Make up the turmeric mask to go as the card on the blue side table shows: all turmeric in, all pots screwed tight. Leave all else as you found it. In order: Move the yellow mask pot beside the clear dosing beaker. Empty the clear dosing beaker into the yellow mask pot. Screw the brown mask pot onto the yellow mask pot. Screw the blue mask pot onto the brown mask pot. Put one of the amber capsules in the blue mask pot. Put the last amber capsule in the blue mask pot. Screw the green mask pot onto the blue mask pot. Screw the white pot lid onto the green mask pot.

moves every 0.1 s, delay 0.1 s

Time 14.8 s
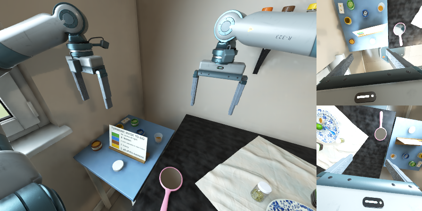C530 R551561349500600499413500548128e603507282 L439557353500600500588500452128e368524321

hold
hold
hold
hold
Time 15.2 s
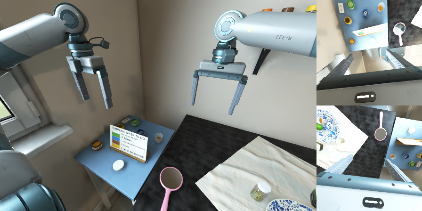C530 R551561349500600500413500548128e603508283 L439557354500600500588500452128e369523322

hold
hold
R500499498
R499502500500500501500
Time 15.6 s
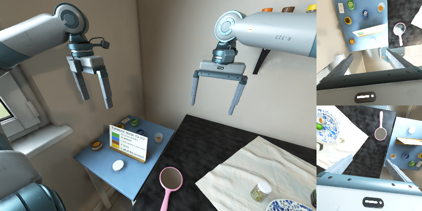C530 R551561349500600500413500548128e603508283 L439557354500600500588500452128e369523322

R495508502500502504500
R489516505499504508500e502513507
R482526509499506512500e504520509
R474534513498508516500e505528511
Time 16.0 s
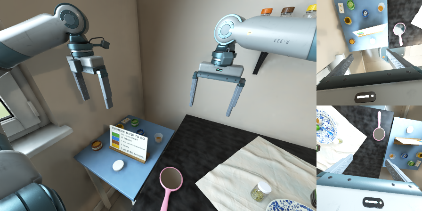C530 R550564350496600499414497550128e604510284 L439557354500600500588500452128e369523322

R467542516498511520500e507536513
R462547518497514524500e508542514
R458550521495518527500e509548513
R456551523494521530500e510555513
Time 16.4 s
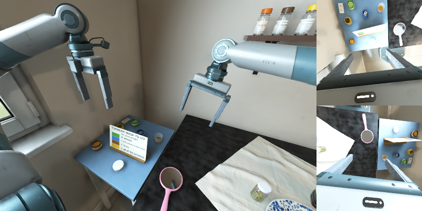C530 R539578356473596498423480561128e606521288 L439557354500600500588500452128e369524322

R455551525492524531500e509558511
R457551527491527531500e508561509
R461550529489529530500e506562506
R467550530488531529500e505565504
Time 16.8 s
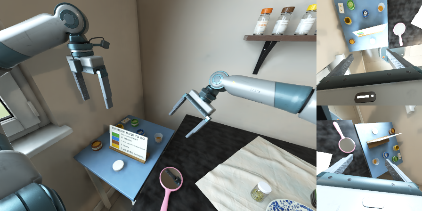C530 R521599367437578503459463584128e610545293 L439557354500600500588500452128e368523322

R474550531487532528500e504564500
R481550529487532526500e502563499
R488549527486531523500e501560495
R494549524486529520500e499555494
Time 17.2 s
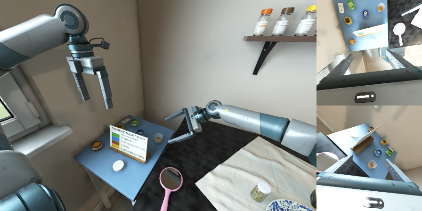C530 R512618378419555521506472596128e611567292 L439558354500600500588500452128e368524322

R499546521487527517500e498549493
R502542516489523514500e498540492
R504535511491519511500e498532493
R505527508493515508500e497524496
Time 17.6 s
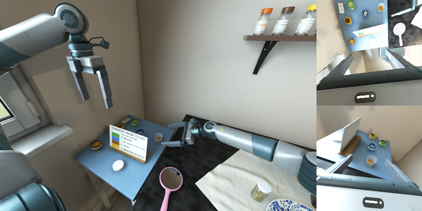C530 R511632385418544537536490593128e610579290 L439557354500600500588500452128e368524322

R504518505495510505500
hold
R501502500
hold
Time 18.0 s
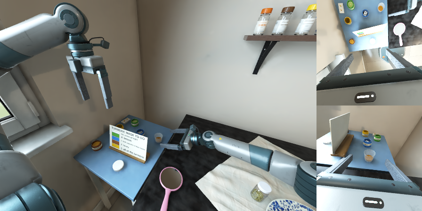C530 R512640387421541545549500587128e610585289 L439557354500600500588500452128e368524322

hold
R500499498
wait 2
L501500500
L502501503500499500500
L503502507
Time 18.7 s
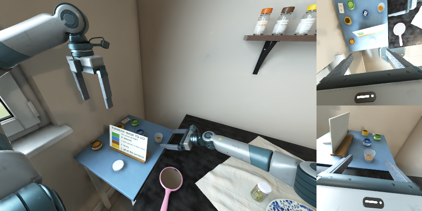C530 R512640387421541545550500587128e610585289 L439557354500600500588500452128e369523322

L505503511500498499500
L506505515500497498500
L507508519499496498500e507504511
L508510523499495498500e508505513
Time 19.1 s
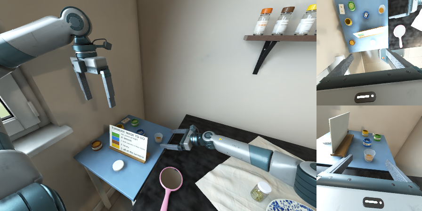C530 R512640387421541545550500587128e610585289 L441559358501600499589499454128e370523323

L508513527500495498500e509506514
L509516531500495498500e510505514
L508519534500494498500e511506515
L507522536500493498500e512509517
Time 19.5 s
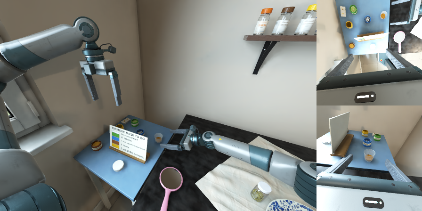C530 R512640387421541545550500587128e610585289 L443564368504600498591496459128e373525327

L506525538501493499500e512510517
L504529539501493499500e512512517
L503531539501493499500e513511517
L501534538501492500500e512515517
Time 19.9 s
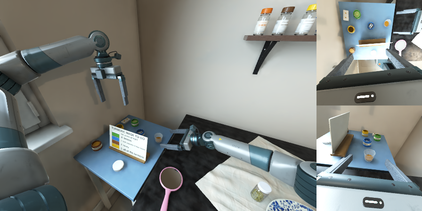C530 R512640387421541545550500587128e610585289 L446574383506600498595494468128e378529335

L499536537501492500500e512514516
L497538535501493501500e512517516
L495538534501493501500e512516515
L493538531501494502500e511518514
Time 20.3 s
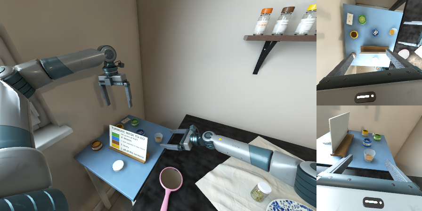C530 R512640387421541545550500587128e610585289 L445587397505600498597494477128e382535340

L492538528501494502500e510516512
L491536524502495502500e509516511
L491534521502495502500e508516510
L491530517502496502500e507516509
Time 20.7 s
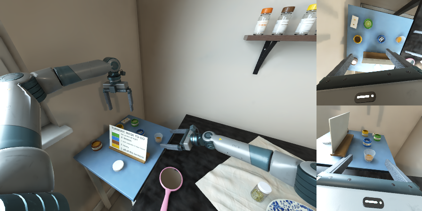C530 R512640387421541545550500587128e610585289 L443600406503600498599496483128e384539343

L491526514501496502500e507514508
L492522511501497502500
L493517508
L496511505501498501500
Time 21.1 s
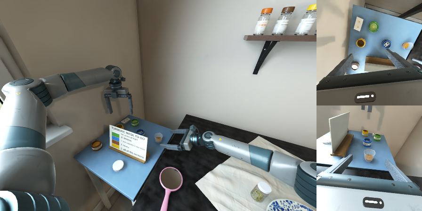C530 R512640387421541545550500587128e610585289 L439611413501600499599499488128e386544345

L498505502
hold
hold
hold
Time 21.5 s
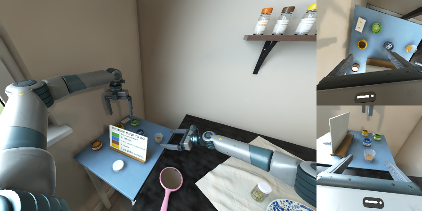C530 R512640387421541545549500587128e610585289 L438614414500600500599500490128e386545346

hold
hold
L501497497
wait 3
L495510501500500500460
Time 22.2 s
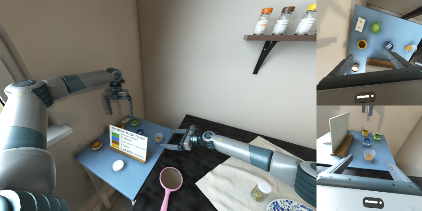C530 R512640387421541545549500587128e610585289 L438613414500600500599500490128e386545345

L489524505500500500460
L482540508500500500460
L479547510
L479546510
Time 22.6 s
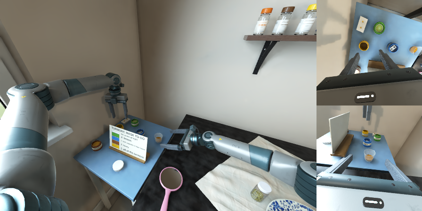C530 R512640387421541545550500587128e610585289 L433625417500600500599500490076e386549346

L483538508
L489522504
L495509501
hold
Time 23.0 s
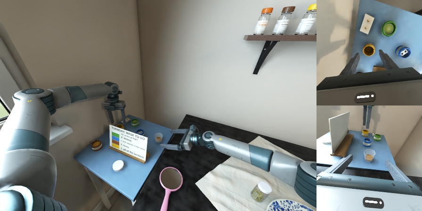C530 R512640387421541545550500587128e610585289 L428636419500600500599500490076e386553346

hold
hold
L501509499
L501519500
L501527500
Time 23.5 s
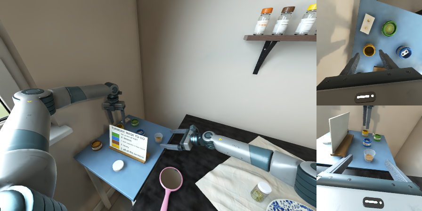C530 R512640387421541545549500587128e610585289 L428638419500600500599500490076e386554346

L501528500e509508506
L501527499e509506506
L500524498e507506506
L500515499e507506504
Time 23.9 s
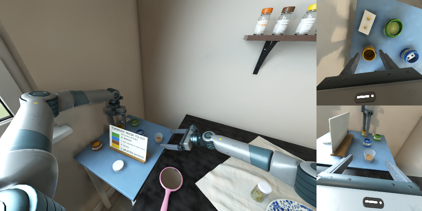C530 R512640387421541545549500587128e610585289 L429648419500600500599500490076e388557348

L500506499e505504503
Le504503502
hold
hold
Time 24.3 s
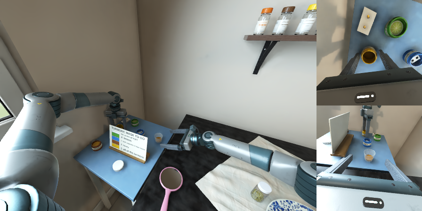C530 R512640387421541545549500587128e610585289 L429651419500600500599500490076e388558348

hold
L500499499500500500460
L500498499500500500460
L500498499500500500460
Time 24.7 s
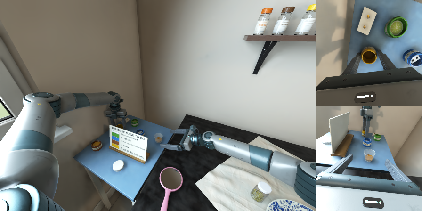C530 R512640387421541545549500587128e610585289 L428651419500600500599500490057e388558348

L500498498500500500490
L500498498500500500490
L500498499500500500490
L501496499
L501486499
L502473499
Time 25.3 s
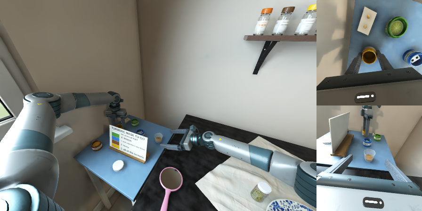C530 R512640387421541545549500587128e610585289 L429650419500600500599500490057e388558348

L503464498
L508461498
L520468497
L533478497
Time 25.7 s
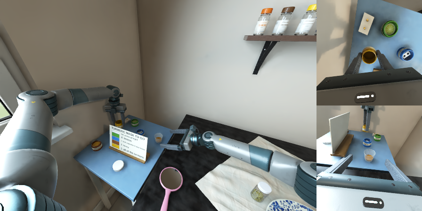C530 R512640387421541545549500587128e610585289 L430639419500600500599500490057e387555347

L547487496e525492516
L557492495500501500500e531492519
L563494495
L565496495
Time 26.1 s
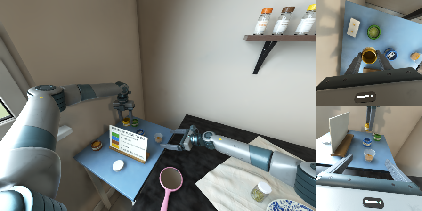C530 R512640387421541545549500587128e610585289 L450635418500600500599500489057e397551353

L565498495
L565499495
L565499495e547498519
L565499494e550496518
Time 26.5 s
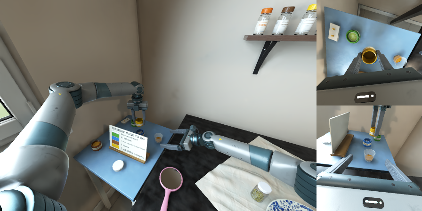C530 R512640387421541545549500587128e610585289 L470634417500600500599500489057e407551358

L565500494
L565501495
L564504495
L562506495501501500500
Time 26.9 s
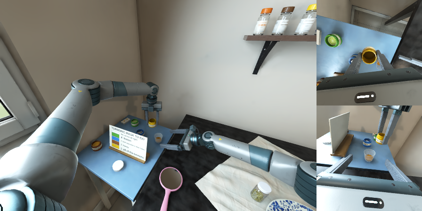C530 R512640387421541545549500587128e610585289 L496636415500600499599500489057e429551365

L555506495
L545506496e544507505
L528504497e528504502
hold
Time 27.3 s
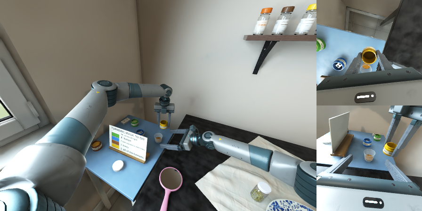C530 R512641387421541545550500587128e610585289 L511638414499600500599501488057e441553366

L503499499500500499500
hold
hold
L499510498
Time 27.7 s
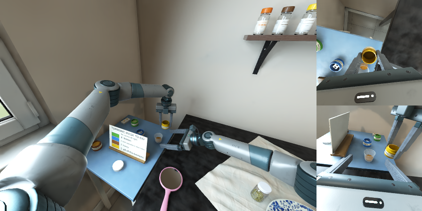C530 R512640387421541545549500587128e610585289 L513638414500600500599500488057e444552366

L499521498
L498528499
L499526499
L500521499
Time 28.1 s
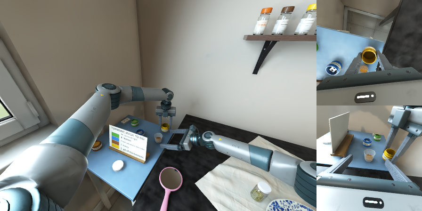C530 R512640387421541545550500587128e610585289 L513647414500600500599500488057e445557367

L500516498
L500508499
L500503499
hold
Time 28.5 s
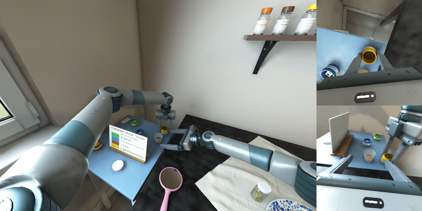C530 R512640387421541545549500587128e610585289 L513651414500600500599500488057e445560367

hold
L500499498500500500519
hold
hold
hold
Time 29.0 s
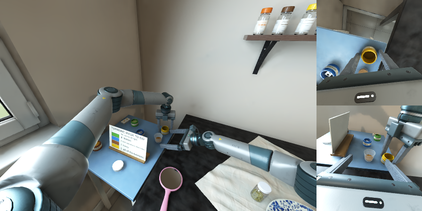C530 R512640387421541545549500587128e610585289 L513651414500600500599500488076e445560367

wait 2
L500491499
L500478499e503488501
L500465499
L498456499500499500500
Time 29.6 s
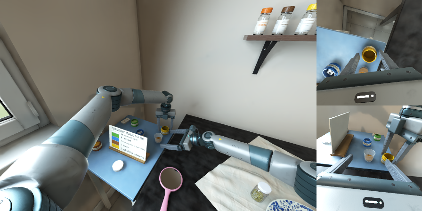C530 R512641387421541545549500587128e610585289 L513646414500600500599500488076e444557366

L491460499500497501500
L480471500500494500500
L465484500500490500500
L449491500500487500500e459494494
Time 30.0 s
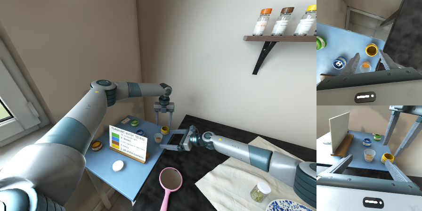C530 R512641387421541545549500587128e609586289 L508636414500600500600500493076e440552366

L439494500500485500500e452494491
L434496500500483500500
L434497501500483500500
L434498501500483501500
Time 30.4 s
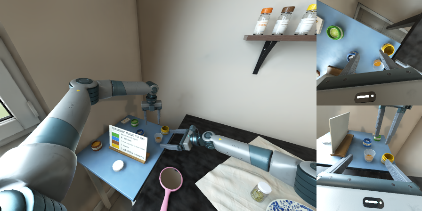C530 R512640387421541545549500587128e610585289 L484633415501600500599499515076e418549362

L434498501500483501500
L434499500499483501500e458501482
L433500501499483500500e461502482
L434502501500484500500e463502481
